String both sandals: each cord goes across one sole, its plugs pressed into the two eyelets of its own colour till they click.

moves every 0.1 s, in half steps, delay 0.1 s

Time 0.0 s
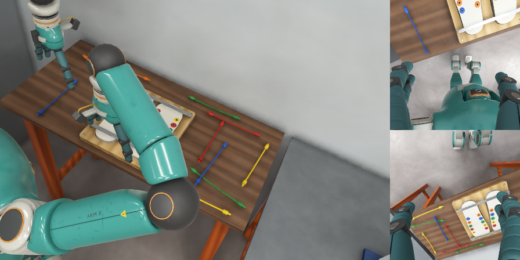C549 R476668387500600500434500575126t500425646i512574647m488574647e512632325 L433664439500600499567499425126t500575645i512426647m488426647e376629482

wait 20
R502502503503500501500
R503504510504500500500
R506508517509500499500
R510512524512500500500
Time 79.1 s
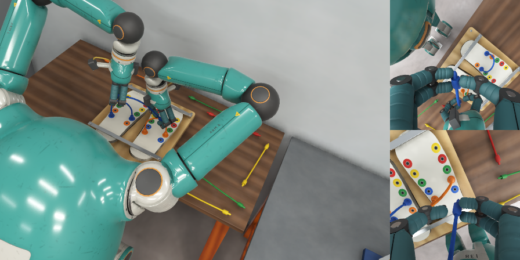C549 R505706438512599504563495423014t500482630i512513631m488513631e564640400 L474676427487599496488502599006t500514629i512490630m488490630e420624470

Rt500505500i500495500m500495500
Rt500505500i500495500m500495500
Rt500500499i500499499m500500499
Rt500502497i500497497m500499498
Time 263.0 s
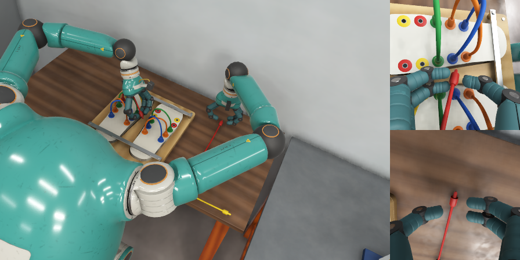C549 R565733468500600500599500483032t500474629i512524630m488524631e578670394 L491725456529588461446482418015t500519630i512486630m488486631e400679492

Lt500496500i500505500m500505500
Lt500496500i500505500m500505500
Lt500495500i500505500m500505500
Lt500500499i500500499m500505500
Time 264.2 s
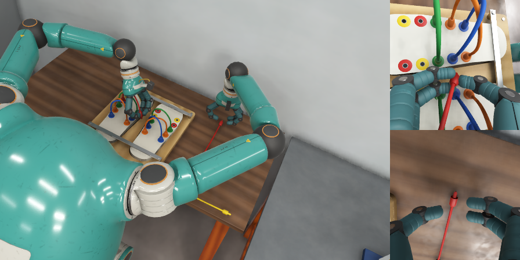C549 R565733468500600500599500483032t500474629i512524630m488524631e578670394 L491725456529588461446482418002t500513629i512492631m488495629e400679492

hold
L501498502499498503500m500504499
L508494516501484513500i500506497
L516488535504468526500
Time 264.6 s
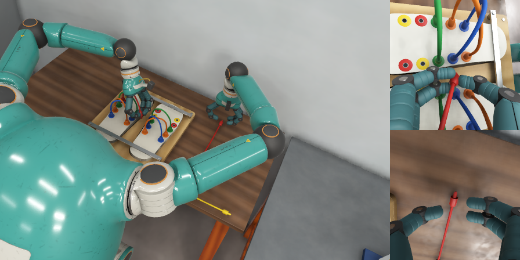C549 R565733468500600500599500483032t500474629i512524630m488524631e578670394 L491725457528588462448480417001t500512629i512492631m488495630e400679492

L522484548505456532500t500493496m500504498
L524480556509448534500i500506497
L526480559512444535500i500507497m500504498
L525480557512444532500
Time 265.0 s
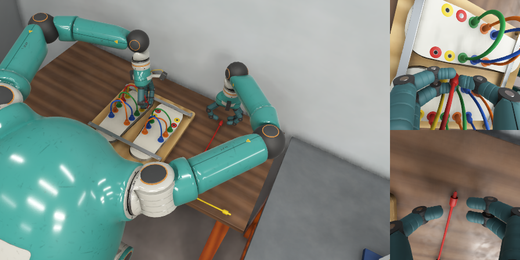C549 R565733468500600500599500483032t500474629i512524630m488524631e578670394 L495721468517595474485476404001t500512629i512493631m488495630e410672491

L524480556514442531500
Re500498500 L522482552517442527500t500492496i500506497m500505498e556458480
L509496534518442526500e542462481
L494510513522442524500
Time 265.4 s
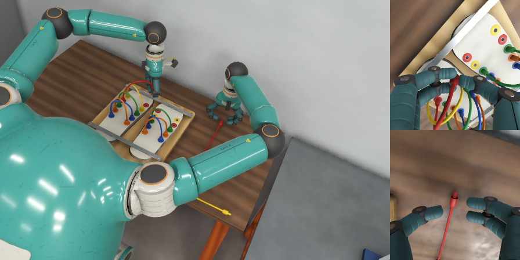C549 R565733468500600500599500483032t500474629i512524630m488524631e578670394 L500718480503599488532488406000t500512630i512494631m488495630e422663487

L482524494521444520500
L475536482519450516500
L479536480514466512500
L488532484509482507500
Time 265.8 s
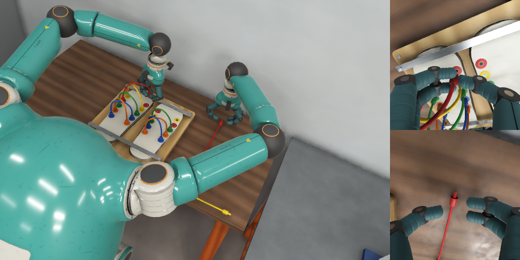C549 R565733468500600500599500483032t500474629i512524630m488524631e578669394 L495724478490600501566507425000t500512630i512494631m488495630e427660485

L495520491
L498508497500498500500
hold
hold
L500508500499500498500
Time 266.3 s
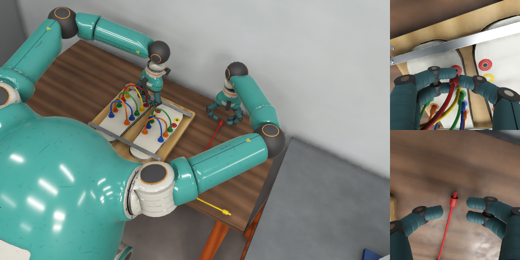C549 R565733468500600500599500483032t500474629i512524630m488524631e578669394 L494727477488599503570510429000t500512630i512494631m488495630e427661485

L500516500498500497500
L496516498
L495512496
L498512497
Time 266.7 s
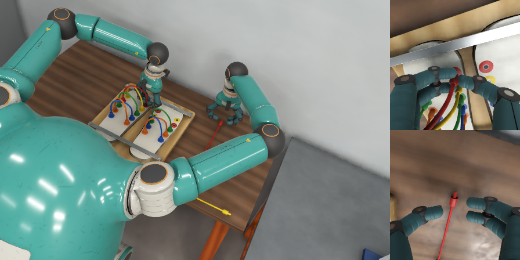C549 R565733468500600500599500483032t500474629i512524630m488524631e578669394 L494730477490599502570508429000t500512630i512494631m488495630e426662486

L500510500
R500500500 L500512500
L502516499500500500500
hold
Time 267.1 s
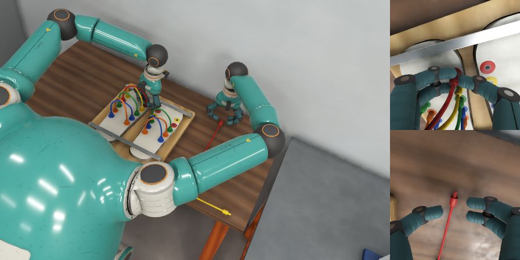C549 R565732468500600500599500483032t500474629i512524630m488524631e578669394 L494731476490600502570508429000t500511630i512494630m488495630e426663486

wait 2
Lt500494496i500505497m500504498
Lt500497498i500500499m500499500
Lt500502500i500495500m500493501
Lt500503501i500493501m500492502
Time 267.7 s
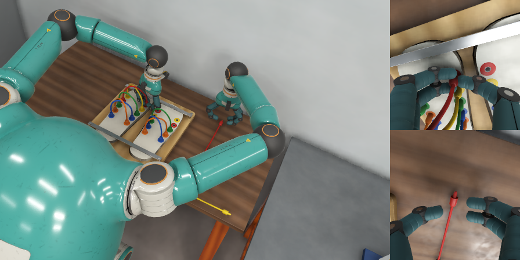C549 R565732468500600500599500483032t500474629i512524630m488524631e578669394 L494732476490600502570508429000t500511629i512494630m488495629e426663486

L499506498t500504501i500493501m500492502
Li500494501m500494501
Lt500501500i500497501m500496500
Li500500501m500498500
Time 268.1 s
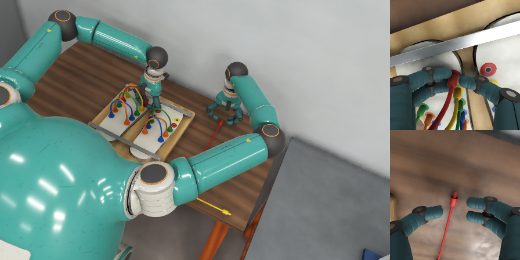C549 R565732468500600500599500483032t500474629i512524630m488524631e578669394 L494733476490599502570508429011t500514630i512486630m488486631e427664486

L500496500501500497500i500501500m500501500
L501490502500500496500
L499478503498500492500m500502500
L499468503496500486500
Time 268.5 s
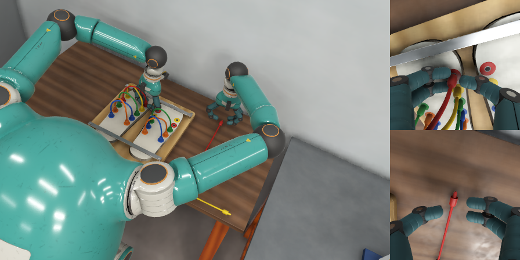C549 R565732468500600500599500483032t500474629i512524630m488524631e578669394 L494732476492600502570507429011t500515629i512486631m488486631e426663486

L499472503496500486500
L498486501
hold
hold
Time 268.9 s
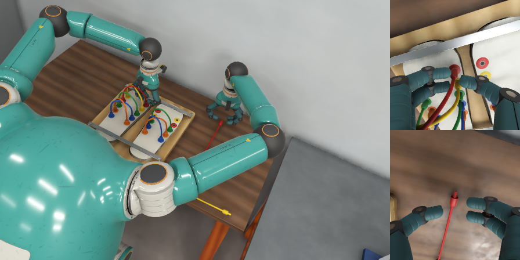C549 R565732468500600500599500483032t500474629i512524630m488524631e578669394 L494727477500600500570500429011t500515629i512486631m488487631e420662488

hold
R499514505t500507500i500495500m500495500 L500500500510500508500t500495500i500505500m500505500
R500528512 L497500499515500514500
R502532508i500495500m500495500 L500500500512500512500i500505500m500505500
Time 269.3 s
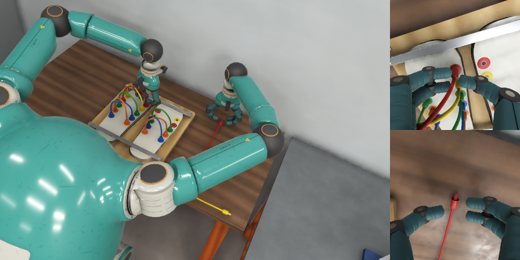C549 R565734469500600500599500483027t500478629i512522630m488522631e578670395 L494727477496600504570506429006t500512630i512488631m488489631e422661487

R501526502i500495500m500495500 Lt500496500i500505500m500505500
Rt500501500i500495500m500495500 Li500505500m500505500
R498504501t500502500i500495500m500495500 Lt500496500
Rt500503500i500495500m500495500 L500506500t500496500i500505500m500506500
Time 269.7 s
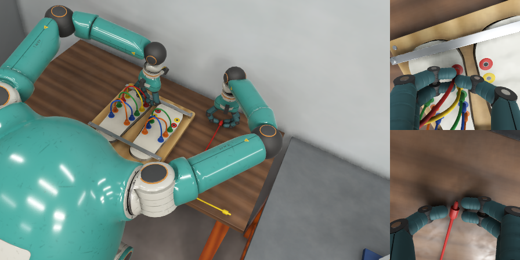C549 R565739469500600500599500483017t500482629i512516630m488516631e577672396 L494727477492599507570511430000t500508630i512494631m488494631e425660486

R500500500t500503500i500495500m500495500 L502514499t500495500i500505500
Rt500504500i500495500m500495500 L503522498t500496500
Rt500504500i500495500m500495500 L505530497t500497501m500503499
Rt500499500i500499500m500495500 L503536498t500501500i500503498m500503498
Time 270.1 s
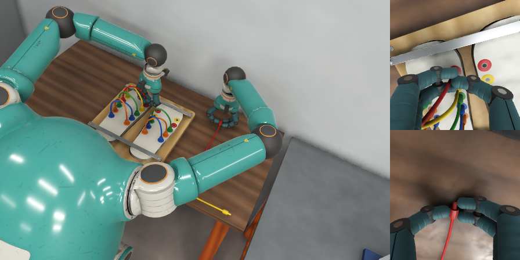C549 R565739469500600500599500483009t500485630i512511631m488510631e577673396 L495728476493599508570511430000t500503628i512497632m488498631e426661486

Rt500501499i500499499m500499499 L502538499t500499499i500505497m500504497
Rt500504498i500497498m500498498 L497534499t500497499i500507497m500506497
Rt500507496i500495497m500497497
Rm500496497 Lm500504499
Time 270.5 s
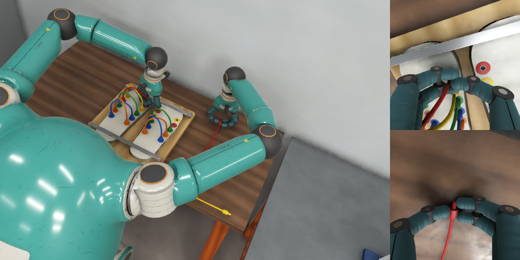C549 R565739469500600500599500483007t500485629i512510631m488509631e577672396 L495730476493599508570511430000t500502624i512498629m488501629e427662486

Rt500507497i500494498m500494498
Rm500494498
Rt500506497m500494497
Ri500495497 L495524503
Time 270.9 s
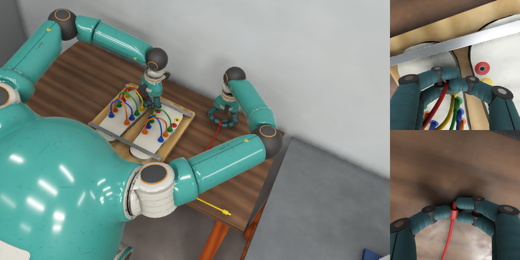C549 R565739469500600500599500483006t500486629i512509631m488509631e577673396 L496731475493599508570511430000t500501623i512498630m488501628e427662486

R500502504 Li500505497
hold
hold
hold
R500476500e501500502 L497512502t500502503i500502498m500500501e498498501
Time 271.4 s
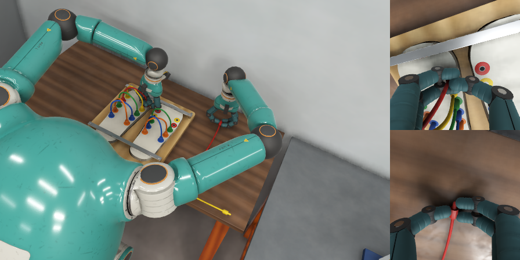C549 R565739469500600500599500483005t500486629i512509631m488509631e577673396 L496731475493599508570511430000t500501623i512498630m488501628e427662486

R499446498e501476495 L497500502497500499500t500513506i500490500m500488502
R498418492 L494488506490500492500t500523508i500480501m500477503
R491398485 L491476508486500485500t500526507i500475501m500472502
R487388482500506500500 L491478505488500488500t500521504i500480501m500475501
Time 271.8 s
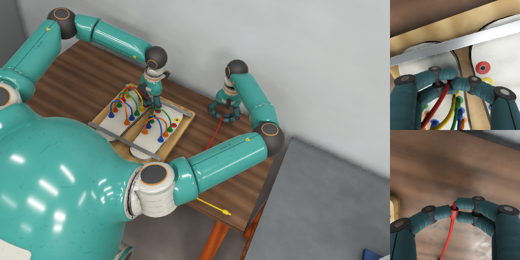C549 R565728469500600500599500483005t500486629i512509631m488509631e577668395 L495730476495600505570507429000t500510627i512491630m488494629e425662486

R486390480497512499500 L500488504m500487500
R485390486497526499500 L520488518
R480390494498540497500 L537478534m500499500
R476388498498550497500e474444518 L541450541t500500499
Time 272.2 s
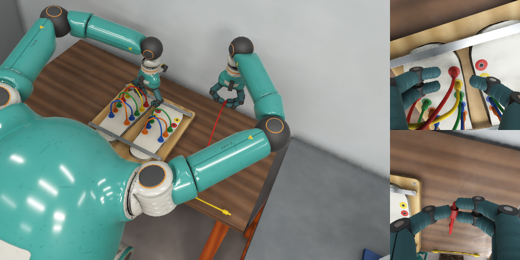C549 R561704464501600500596499473005t500486629i512509631m488509631e576658393 L496726478500600500570500429041t500530631i512472631m488471631e422661487

R474390499497558495500e464428514 L536422537502498499500
R471400499499564494500e460422510 L525406522503488501500
R469416495499568494500e462436511 L511412510504474502500
R467442492499568494500e472456508 L507444503505456501500
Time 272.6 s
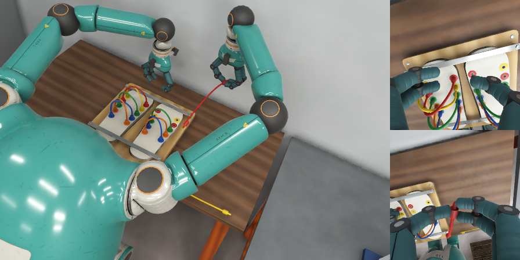C549 R556680464503600498576496436005t500486629i512509631m488509631e569644395 L503711485499600500573501432042t500530630i512471631m488471631e429656484

R465466488499568491500 L507480503507438503500
R464484487499568491500 L505500504508430505500
R465494484500568493500 L505504504509430504500
R464500482502570492500 L505504504510430501500
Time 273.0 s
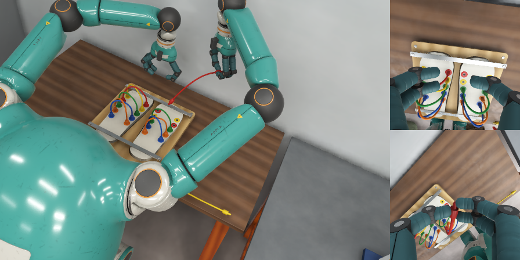C549 R548671461506600495534493406005t500486629i512509631m488509631e565636396 L504703486496600504595505468042t500530630i512471631m488471631e432650480

R461504482502570492500 L507504503510432501500e515486486
R462510483502566492500e491482493 L507504503510440501500
R466518483502562492500 L504504502509448499500
R470526485502556492500 L503504501508458498500
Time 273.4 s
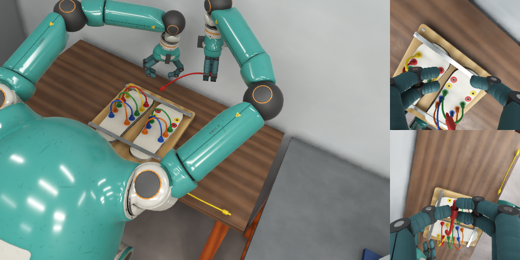C549 R540672457508599492483494402005t500486629i512509631m488509631e563633395 L505704487492599508598507518042t500530630i512471631m488471631e436648478

R474534488502546492500 L501504502504470500500
R481530492501532495500 L501502502503484501500
R490522495501522497500 L500500500
R495512496502512499500
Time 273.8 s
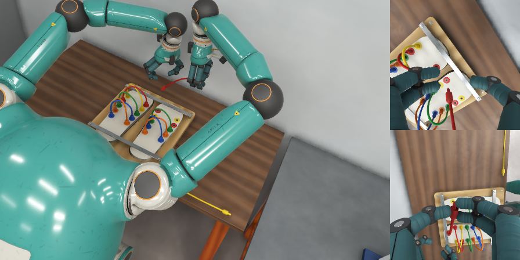C549 R534678454510599490451497413005t500486629i512509631m488509631e563632395 L506705488490599509591505541042t500530630i512471631m488471631e437647477

hold
hold
hold
hold
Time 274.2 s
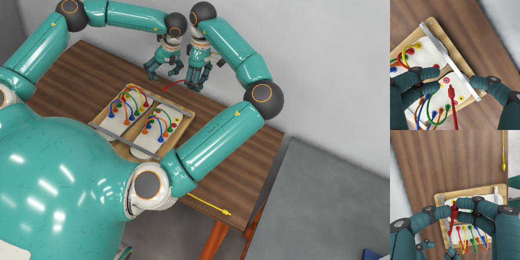C549 R533680454510599491446497416005t500486629i512509631m488509631e563633395 L506705487490599510591505541042t500530630i512471631m488471631e437647477

hold
R499500498
hold
hold
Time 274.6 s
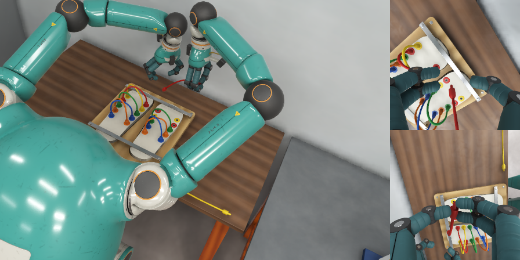C549 R533680454510599490446497416005t500486629i512509631m488509631e563633394 L506705487490599510591505541042t500530630i512471631m488471631e437647477

hold
L504508488t500494500i500505500m500505500
L511516475500498500500
L514520468499496498500i500505500m500505500
L514522468i500505500m500505500
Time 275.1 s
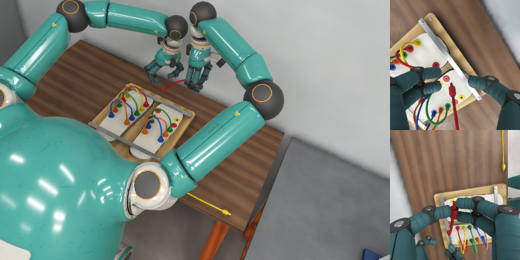C549 R533680454510599491446497416005t500486629i512509631m488509631e563633394 L507707484490599510591505542033t500525630i512475631m488475631e439648476

L511522472t500498500i500505500m500505500
L508520479498498501500i500505500m500505500
L507514484t500497500i500505500m500505500
L504510488t500496500i500505500m500505500
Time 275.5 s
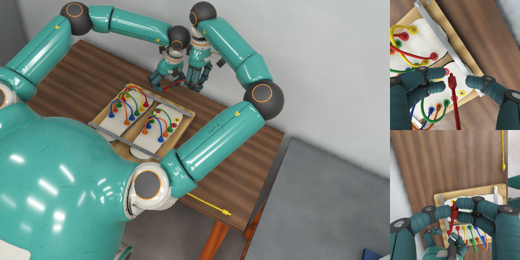C549 R533680454510599491446497416005t500486629i512509631m488509631e563633394 L510711478490599508590506543025t500523630i512481631m488480630e441650476

L501506495i500505500m500505500
Lt500496499i500505499m500505500
L500500500t500496499i500505499m500505500
Lt500496500i500505500m500505500
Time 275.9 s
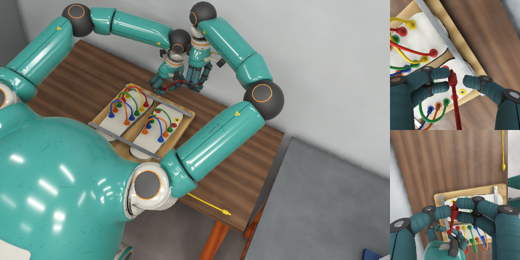C549 R533680454510599491446497416005t500486629i512509631m488509631e563633394 L510712477490599508590505543016t500519630i512486631m488485631e441650476

Lt500496500i500505500m500505500
Lt500496500i500505500m500505500
Lt500496500i500505500m500505500
Lt500500499i500502500m500502500
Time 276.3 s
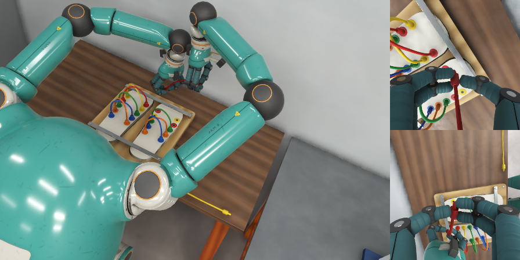C549 R533680454510599491446497416005t500486629i512509631m488509631e563633394 L510712477490599508590505543006t500515630i512491631m488491631e441650476

Lt500498498i500502498m500501498
Lt500495497i500504497m500503498
Lt500493496i500505496m500504497
hold
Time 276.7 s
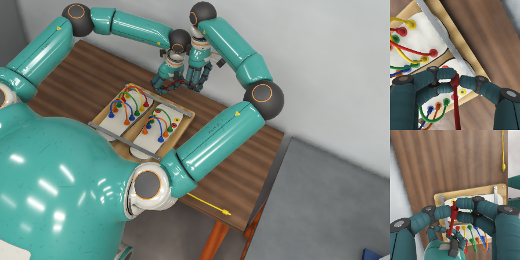C549 R533680454510599491446497416005t500486629i512509631m488509631e563633394 L510712477490599508590505543003t500513629i512493630m488493630e441650476

Lt500494498i500506497m500505498
R499502498t500505498m500494496 L500502500500504500500
R491518496504502502500 L498508497493522500500
R480538494506506506500 L493514492482542501500t500497499i500505498m500503499
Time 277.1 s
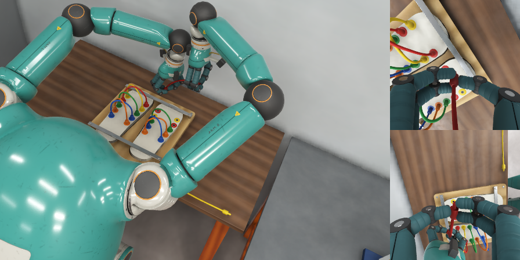C549 R533680453510599491446497416005t500486629i512509631m488509631e563633394 L510713477490599508591505542001t500512628i512493630m488494630e441650476

R472556491510508508500 L489518490477558500500
R466568490511508510500e520518486 L490522487476566498500
R465566488511508510500e518516484 L488532484475568497500t500496498i500505497
R469558488509508511500e515518491 L486542480475564494500i500506496m500504498
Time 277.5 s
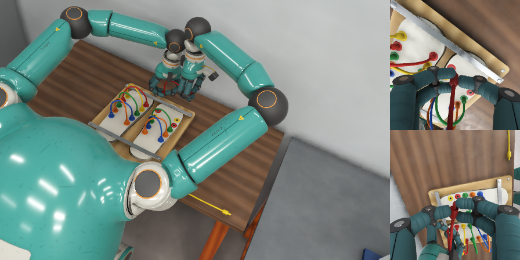C549 R527691452504600497442500419006t500486630i512509631m488508630e567636392 L508716475492600497600508502001t500512629i512493631m488494630e438656479

R477544493507506508500e512514493 L488544479482548494500t500495498
R484532496506504506500 L491540482489530497500t500495497m500505497
R491516496 L494524490495514499500t500496498m500504498
Lt500497499i500505497m500503499
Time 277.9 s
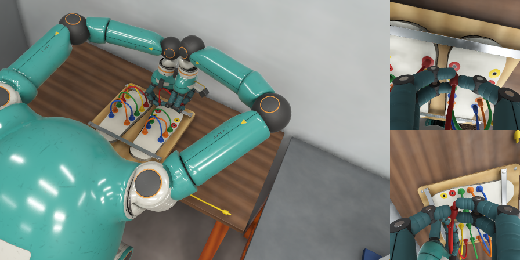C549 R521702450498600502438501422006t500486630i512509631m488508630e569639391 L505726470492599486593502464001t500512629i512493631m488494630e435664483

R500500500
L500500500m500503498
L500502500
L501510502498500504500
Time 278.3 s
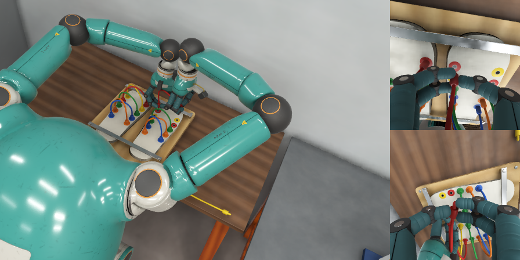C549 R521702450498600503438500422006t500486630i512509631m488508630e570639390 L505726470492599485593502464001t500512629i512493631m488494630e435664483

L499520503494500506500
L499520498
L497516495498500501500
L500512496
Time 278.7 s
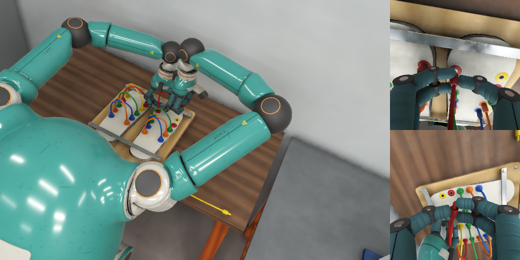C549 R521702450498600503438500422006t500486630i512509631m488508630e570639390 L505730470490598483593503464001t500512629i512493631m488494630e436667483

Rt500506497i500495497m500495498 L502510499
L502512499t500496498i500506496
L501514502m500503498
L500514500t500494497i500506498m500504498
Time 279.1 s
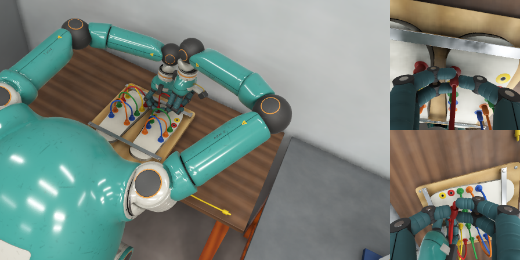C549 R521702450498600503438501422006t500486630i512509630m488509631e570639391 L505731470490598483593503464001t500512629i512493630m488494630e437668483

hold
hold
Lt500495498
Li500505498
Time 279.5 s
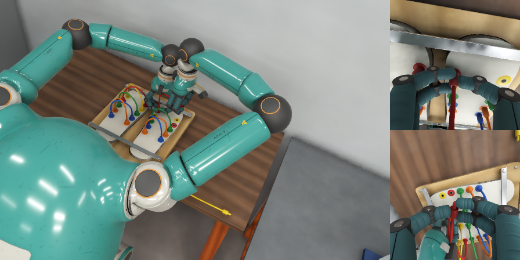C549 R521702450498600503438500421006t500486630i512509630m488509631e569639391 L505732470490598483593503464000t500511628i512493630m488495629e437668483

Lt500497499i500502499m500501499
Lt500502501i500497500m500495501
Lt500504502i500493501m500491501
Lt500505502i500493501m500491501
Li500493502m500493501
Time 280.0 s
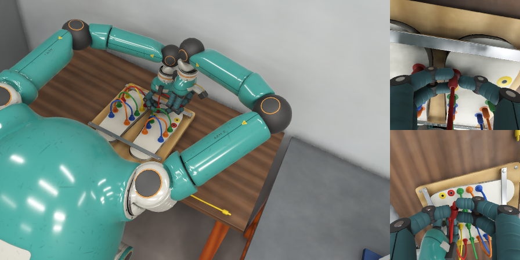C549 R521702450498600502438500422006t500486630i512509630m488509631e570639391 L505733470490598482593503464007t500514629i512489629m488489630e437668483

Li500494502m500497501
hold
Lm500501500
L499494503503500498500i500496502m500501500
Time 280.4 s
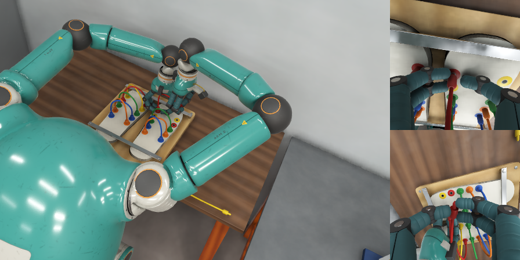C549 R521702450498600503438500422006t500486630i512509630m488509631e569639390 L505733470490598482593503463014t500516630i512486630m488484631e437668483

L499486503509500495500
L499474503521500488500
L498466501529500482500t500499500i500501500
L498476501521500488500i500503500
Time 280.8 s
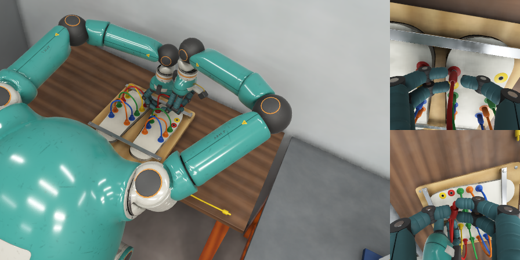C549 R521702450498600502438500421006t500486630i512509630m488509631e569639391 L505729470496600494593501464015t500517630i512482631m488485631e434665483

L500492500i500503499
hold
L500500500500500500500
L500500500
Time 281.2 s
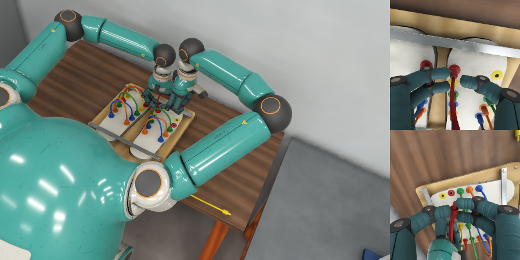C549 R521702450498600502438500422006t500486630i512509630m488509631e570639391 L505727471500600500593500464013t500516630i512485631m488485631e432661484

L500500500501500502500t500496500i500504500m500504500e502490496
L500500500504500511500t500495500i500505500m500505500
L499498498509500518500i500505500m500505500
L500496500507500515500t500496500i500505500m500505500
